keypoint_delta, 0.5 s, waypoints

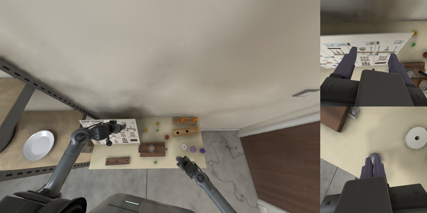R 156 983 -38, -21 94 26, 78 0 63, 7. L -289 744 189, 8 91 41, 98 0 -19, 69. Base. Head 11 66. Camera 1038, 0 91 41, 100 0 0

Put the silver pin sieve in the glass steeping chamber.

R484449497504498507494498498 L500500500 B500500500 E499500
